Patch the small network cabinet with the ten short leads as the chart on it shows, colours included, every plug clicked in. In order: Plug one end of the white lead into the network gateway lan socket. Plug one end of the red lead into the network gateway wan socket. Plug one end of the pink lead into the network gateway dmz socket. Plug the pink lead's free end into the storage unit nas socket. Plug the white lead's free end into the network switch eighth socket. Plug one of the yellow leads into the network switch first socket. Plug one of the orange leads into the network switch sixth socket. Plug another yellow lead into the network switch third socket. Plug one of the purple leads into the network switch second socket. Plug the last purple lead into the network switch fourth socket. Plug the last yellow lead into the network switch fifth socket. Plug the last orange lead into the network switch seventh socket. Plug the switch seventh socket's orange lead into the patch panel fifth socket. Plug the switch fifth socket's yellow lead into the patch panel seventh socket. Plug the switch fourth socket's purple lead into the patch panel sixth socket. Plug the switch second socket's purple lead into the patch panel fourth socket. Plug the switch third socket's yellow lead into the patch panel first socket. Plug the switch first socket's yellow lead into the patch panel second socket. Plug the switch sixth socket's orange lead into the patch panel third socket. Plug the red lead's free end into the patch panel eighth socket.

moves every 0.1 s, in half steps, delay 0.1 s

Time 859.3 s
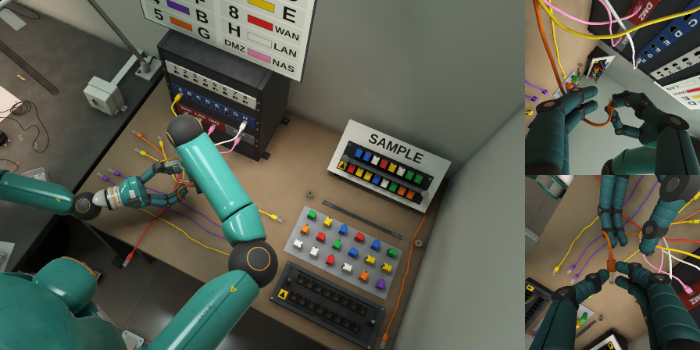C565 R472749363500600500469500595007t500487645i512511647m488511646e506701297 L459756366595500530484415550042t500530646i512471646m488472646e331739356

Lm500499501
hold
Lt500496500i500502501m500502501
L505492488496502502500t500495500i500504501m500505500
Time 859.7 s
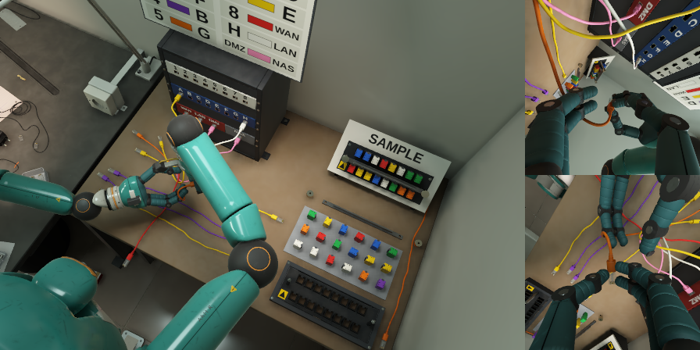C565 R472749363500600500469500595007t500487645i512511647m488511646e506701297 L459756366595500530484415550041t500530646i512472646m488471647e331739356

L512482476496506505500t500495500m500506500
L520476469496508505500t500497499i500502499m500503499
L524478472496508505500t500487496i500510497m500510497
L530486484496506505500t500495499i500504499m500504499
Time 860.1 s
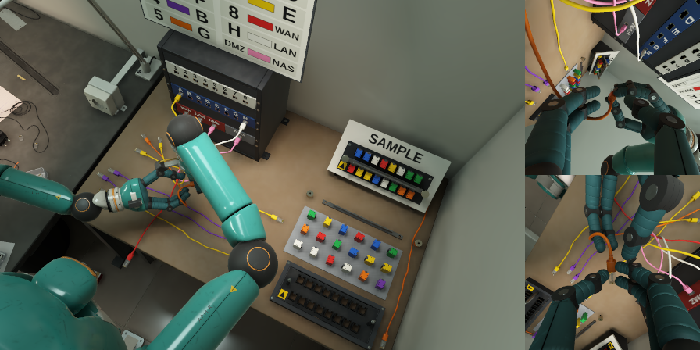C565 R472749363500600500469500595007t500487645i512511647m488511646e506701297 L462752360596503526488416553032t500524645i512475646m488475646e333735359

L534494500t500490497i500509498m500508498
L525500505t500506502i500497501m500497501
Lm500496502
Lm500494502
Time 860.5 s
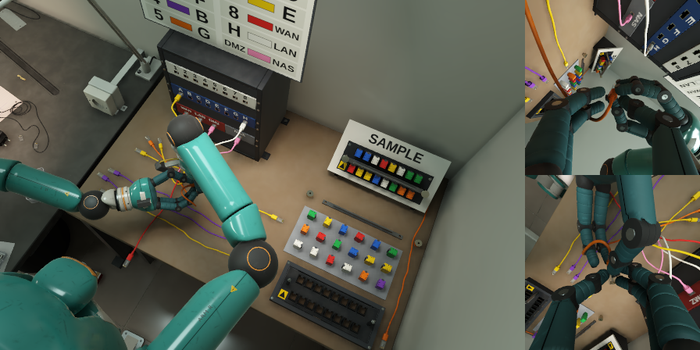C565 R472749363500600500469500595007t500487645i512511647m488511646e506701297 L468751360597505524491417555021t500519644i512481645m488480645e339733362

Lm500495502
hold
hold
Lm500499500
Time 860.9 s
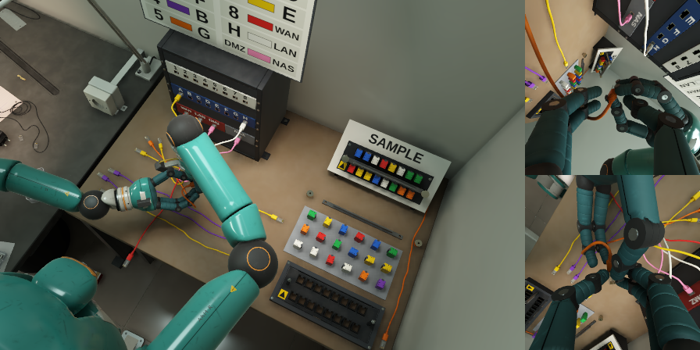C565 R472749363500600500469500595007t500487645i512511647m488511646e506701297 L467751360597505524491417555030t500524645i512477646m488475648e339733362

hold
Lm500500499
hold
Rm500493497 Lm500501499
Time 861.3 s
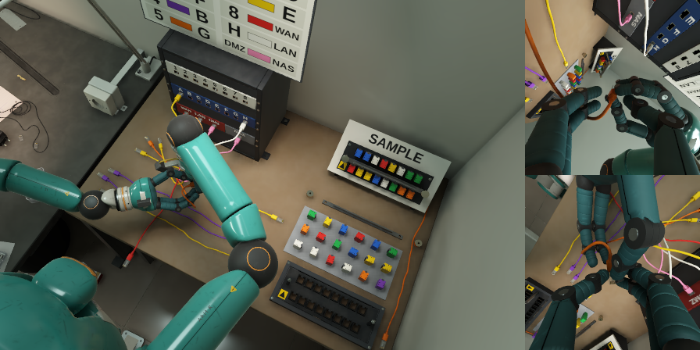C565 R472749363500600500469500595007t500487645i512511647m488511646e506701297 L467751360597505524491417555030t500524645i512477646m488476647e339733362

hold
hold
hold
hold
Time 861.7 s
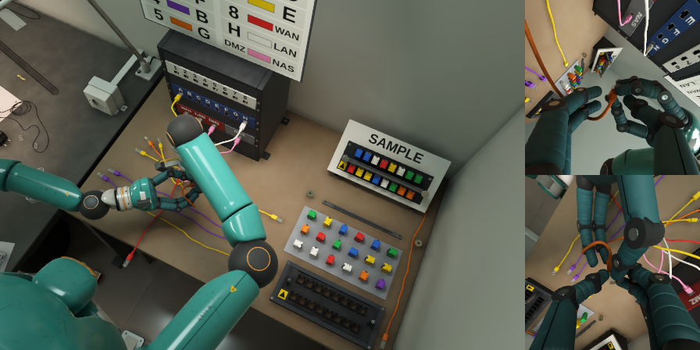C565 R472749363500600500469500595007t500487645i512511647m488511646e506701297 L467751360597505524491417555030t500524645i512477646m488477646e339733362

hold
Lm500500501
Lt500484499i500514499m500491500
Lt500479496i500522491
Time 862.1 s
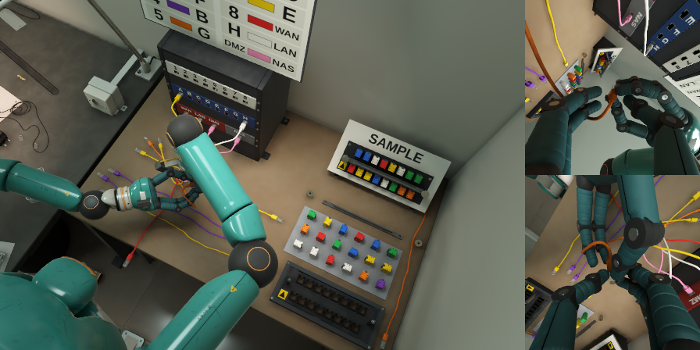C565 R472749363500600500469500595007t500487645i512511647m488511646e506701297 L467751360597505524491417555026t500521645i512479646m488475647e339733362

Lt500481496i500522491m500492500
Li500521489
Lt500485494i500520488
Lt500479491
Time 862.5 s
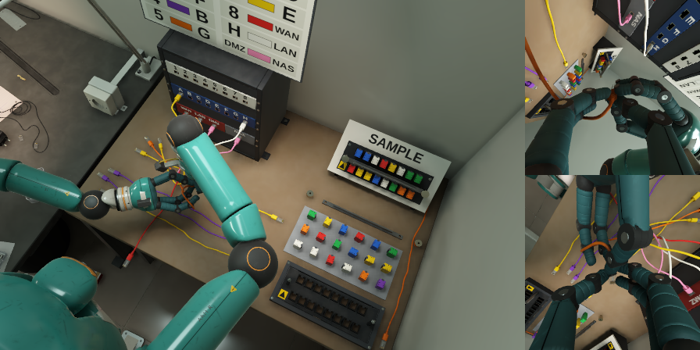C565 R472749363500600500469500595007t500487645i512511647m488511646e506701297 L468751360597505524491417555013t500510645i512491643m488469646e339733362

Lt500476490
Lt500478490i500520488
Lt500480490i500523487
hold
hold
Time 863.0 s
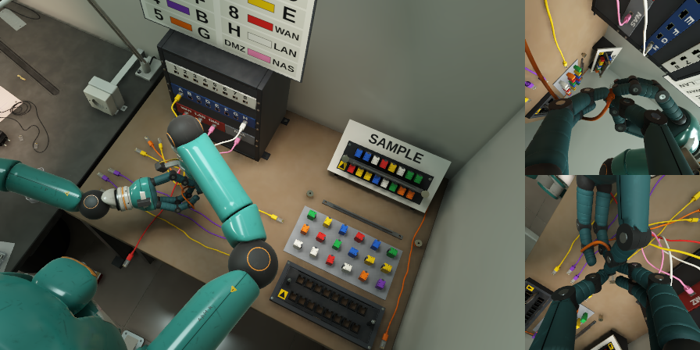C565 R472749363500600500469500595007t500487646i512511647m488511646e506701297 L467750360597505524491417554011t500506645i512488643m488468647e339733362

Rt500506498i500496499m500496499
Rt500501500i500499500m500499500
Rt500499500i500501500m500501500
Rt500498500i500503500m500503500
Rt500497499i500504499m500504499
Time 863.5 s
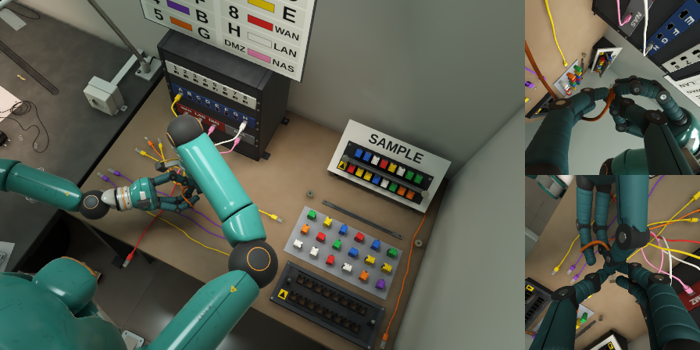C565 R472749363500600500469500595010t500485646i512512647m488512646e506701297 L467751360597505524491417555011t500506645i512488643m488468647e339733362

Rt500494499i500508500m500508500
Rt500491499i500510500m500509500
Rt500493500
Rm500505500
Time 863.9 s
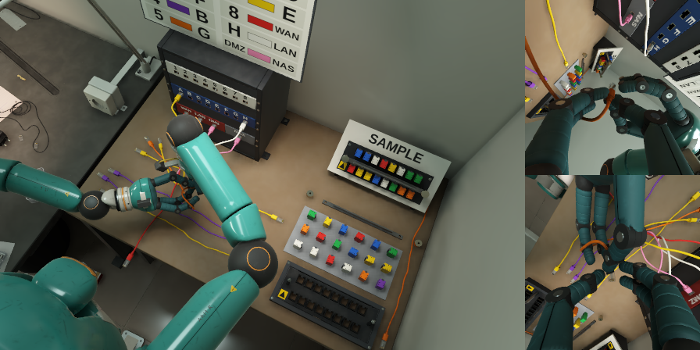C565 R472749363500600500469500595022t500479646i512519647m488519646e506701297 L468751360597505524491417555011t500506645i512488643m488468647e339733362

Rt500499500
R500484500
R502448499
R522438486500508500500
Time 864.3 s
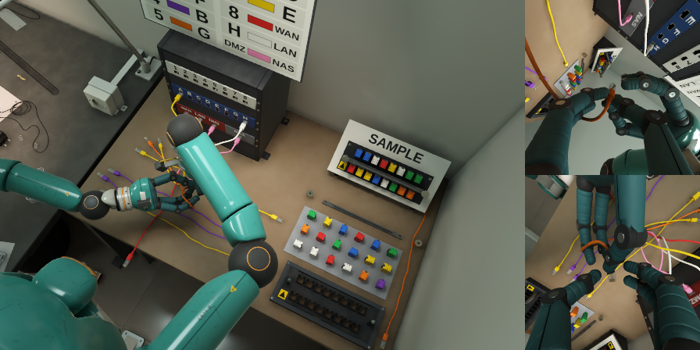C565 R472746363500600500469500595031t500475646i512523647m488523646e506698297 L468751360597505524491417555011t500506645i512488643m488468647e339733362

R557464459500522500500
R587504447498534501500 L502494512499492503500
R601532456498540501500e556512434 L509478543497478506500e526464523
R601552472500542500500 L515462571496466509500e543448530
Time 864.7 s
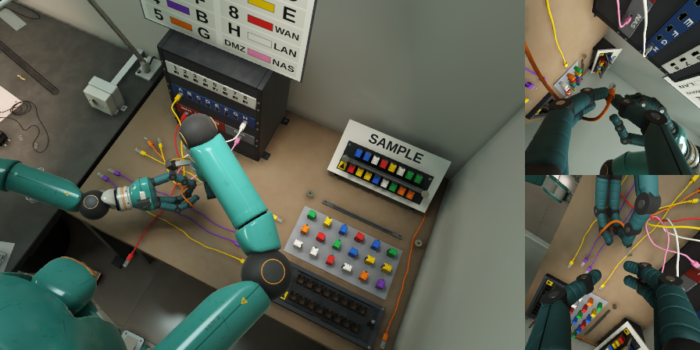C565 R486741355500600500487500599031t500475645i512523647m488524646e517698286 L468750362596507529489417555011t500506645i512488643m488468647e341729364

R598564485500542500500 L516454586493458513500e552444527
R597570492500542500500 L524458593491452514500e569450520
R598570493500542500500 L539470595491450514500
R598572494500542500500 L547484586493458513500
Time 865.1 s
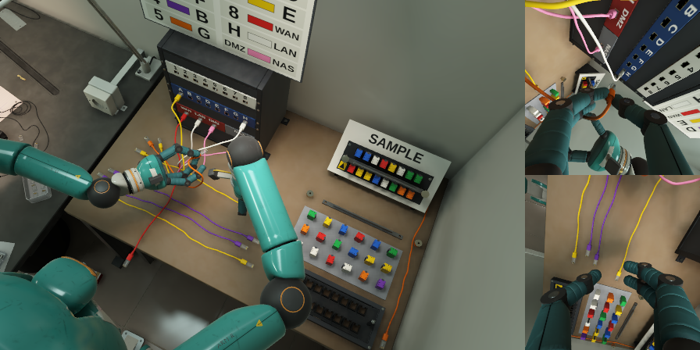C565 R507755351500600500519500598031t500475645i512523647m488524646e521704277 L472741382581516557479419554011t500506645i512488643m488468647e356719368

R597572494501542497500 L551492575496472509500
R577574496501538497500 L543496561497484504500
R541576496500526500500 L530500543
R513562500500514500500 L518500526500498500500
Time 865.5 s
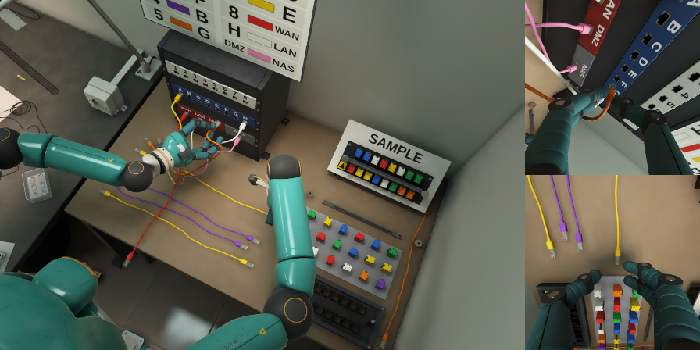C565 R525769350500600500545500589031t500475645i512523647m488524646e522709275 L481739396568523569473419553011t500506645i512488643m488468647e368717367

R503532501 L508500511
R498506501502502499500
hold
hold
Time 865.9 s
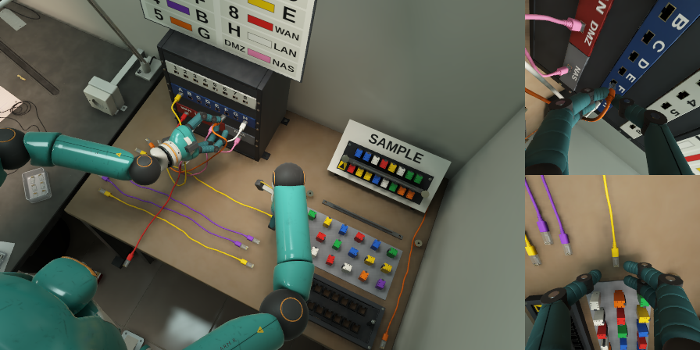C565 R526777350500600500551500586031t500475645i512523647m488524646e520713276 L484739400568523570473419552011t500506645i512488643m488468647e370716366

hold
hold
hold
R500500500
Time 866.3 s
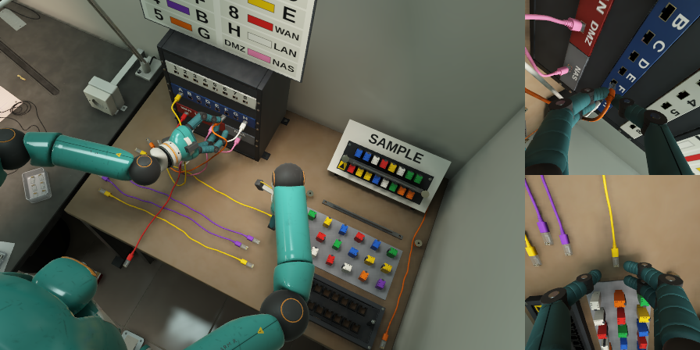C565 R526777350500600500551500586031t500475645i512523647m488524646e520713276 L484739400568523570473419552011t500506645i512488643m488468647e370716366

hold
hold
hold
hold
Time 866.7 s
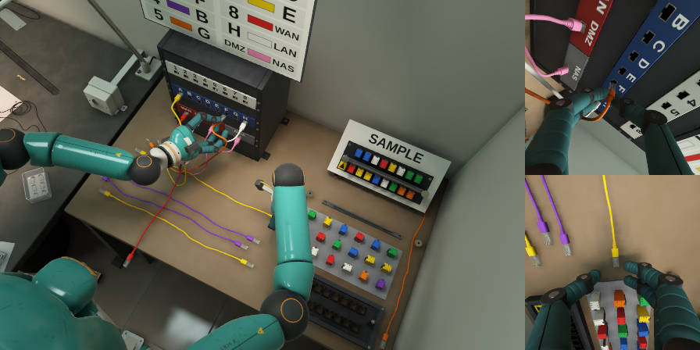C565 R526777350500600500551500586031t500475645i512523647m488524646e520713276 L484739400568523570473419552011t500506645i512488643m488468647e370716366

hold
hold
hold
hold
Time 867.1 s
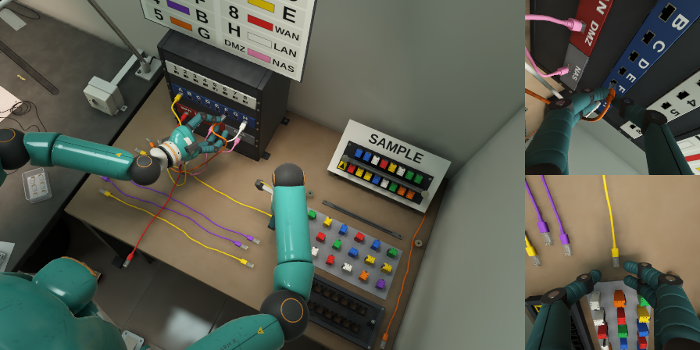C565 R526777350500600500551500586031t500475645i512523647m488524646e520713276 L484739400568523570473419552011t500506645i512488643m488468647e370716366

hold
hold
hold
hold
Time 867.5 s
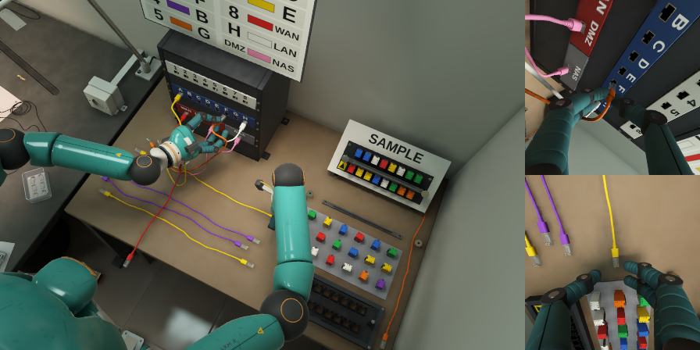C565 R526777350500600500551500586031t500475645i512523647m488524646e520713276 L484739400568523570473419552011t500506645i512488643m488468647e370716366

hold
hold
hold
hold
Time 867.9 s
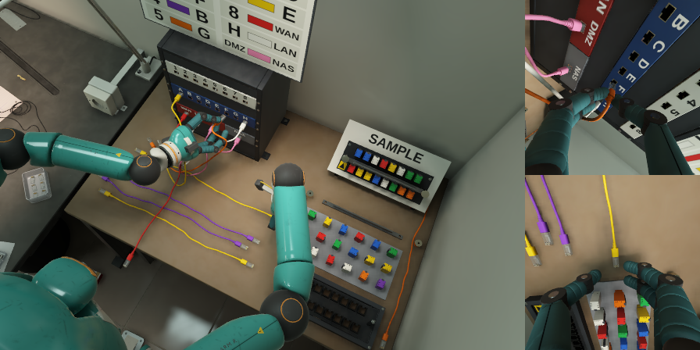C565 R526777350500600500551500586031t500475645i512523647m488524646e520713276 L484739400568523570473419552011t500506645i512488643m488468647e370716366

hold
hold
hold
hold
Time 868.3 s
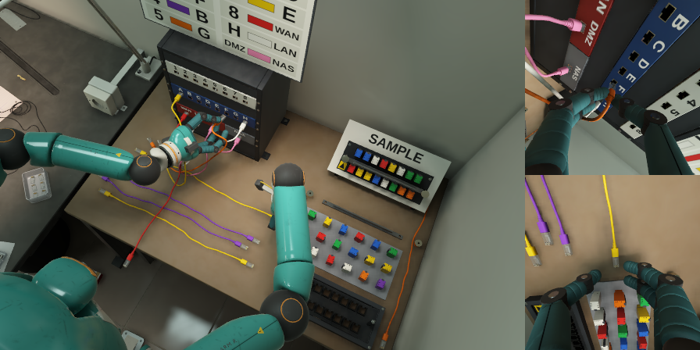C565 R526777350500600500551500586031t500475645i512523647m488524646e520713276 L484739400568523570473419552011t500506645i512488643m488468647e370716366

R500504500t500501500i500499500 L501500502500502500500
R497518506500496500500t500505500i500495500m500496500 L502502508496514502500
R495534512500492500500 L502504512492524502500
R495542512500492500500m500496500 L502502512494518501500
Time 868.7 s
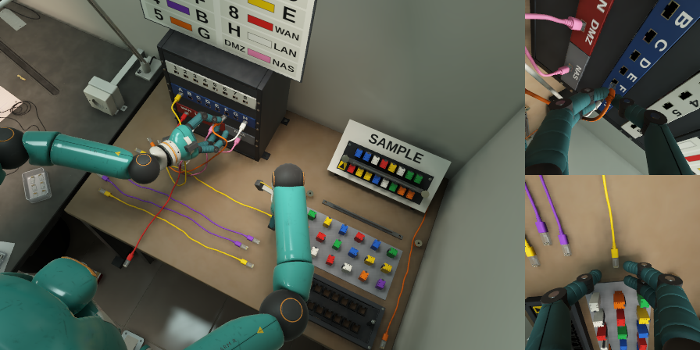C565 R526779350500600500550500587029t500477645i512522647m488523646e520714276 L484740400571524567476420554011t500505645i512488643m488468647e369715367

R497544508t500502499i500498499m500499500 L502500508498508501500
R501536502t500506498i500495498m500497499 L502496504
R500522500t500500501i500499500m500499500 L498494505
R500510500t500499501i500501501 L497494506
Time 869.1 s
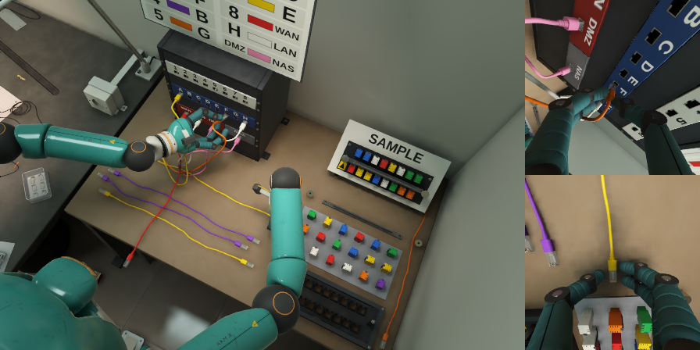C565 R526788352500600500547500588018t500483644i512517646m488519646e517718279 L485740402576526560481421558011t500506645i512488643m488468647e366713368

Rt500497501m500500501 L494496505500498500500
L499500503506492495500
Rt500497501i500502501 L504504498514484488500
Rt500497501 L508508498519478485500
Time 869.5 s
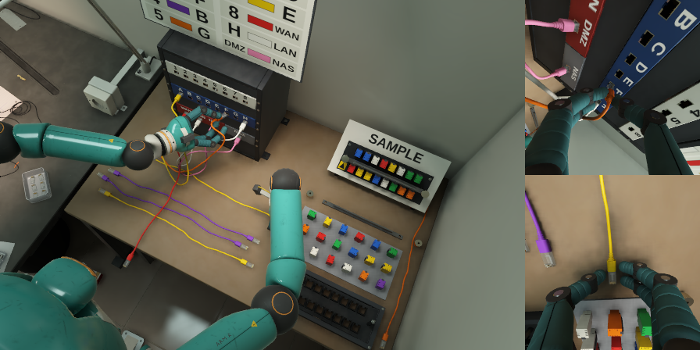C565 R526788352500600500547500588018t500482645i512517646m488518646e516718279 L484739403574522563477420555011t500505645i512487643m488468647e367717367

Ri500503501 L512508496521478484500
Rt500496501 L514510497524478485500
L514510497522478486500
Ri500503501 L510504497514486493500
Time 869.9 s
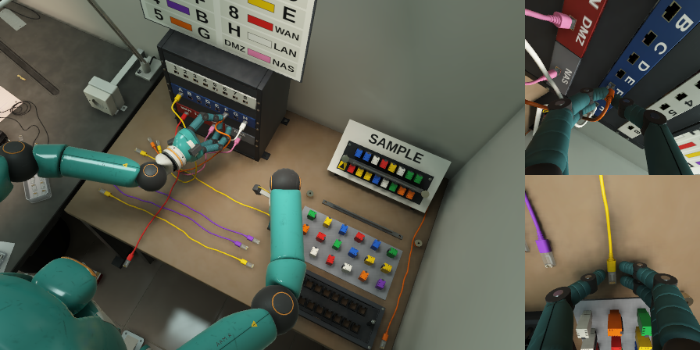C565 R526788352500600501547500588020t500481645i512517646m488518646e516718279 L486741402564504577460416537011t500505645i512487643m488468647e376728359

Ri500503501
Ri500504501 L502500504502500499500
Rm500501501
hold
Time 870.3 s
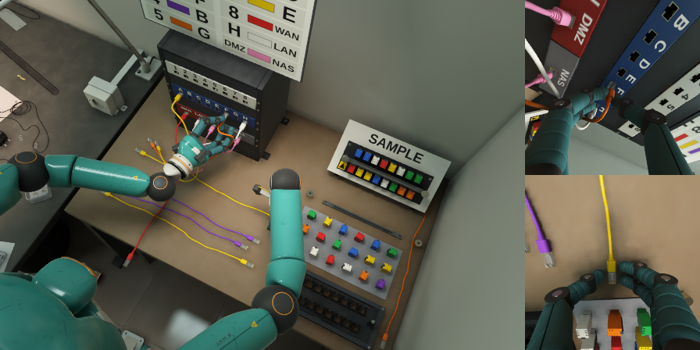C565 R526788352500600501547500588021t500480645i512518646m488518646e516718279 L486742402560499580457415532011t500505645i512487643m488468647e377729358

hold
Rt500498501 L503498505
R499506498 L502498508
L504498512
